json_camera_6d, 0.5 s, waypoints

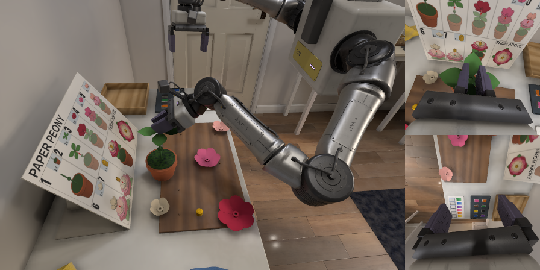R -46 -283 722, -6 85 52, -95 12 -30, 94. L -124 -28 631, -85 45 27, -13 -67 73, 17. Camera 1441, 4 -73 -68
{"right": {"position": [-0.046, -0.283, 0.722], "rotation": [0.318, 0.510, -0.799, -0.946, 0.115, -0.303], "gripper": 0.094}, "left": {"position": [-0.124, -0.028, 0.631], "rotation": [-0.515, -0.584, -0.627, -0.125, -0.672, 0.729], "gripper": 0.017}}

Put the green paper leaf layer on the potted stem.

{"right": {"position": [-0.047, -0.283, 0.722], "rotation": [0.318, 0.511, -0.799, -0.946, 0.116, -0.302], "gripper": 0.094}, "left": {"position": [-0.128, -0.013, 0.628], "rotation": [-0.513, -0.589, -0.624, -0.110, -0.676, 0.728], "gripper": 0.011}}
